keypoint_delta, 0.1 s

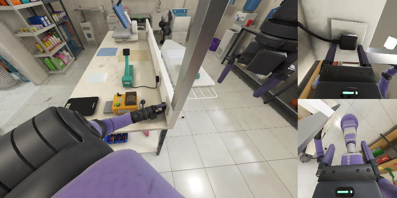R 220 159 185, 0 100 0, 77 0 -64, 68. L 82 474 337, 95 -2 32, -2 -100 -1, 54. Camera 1453, 0 76 65, 100 0 0

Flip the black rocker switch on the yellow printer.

R502500500 L501500500501501501501501501
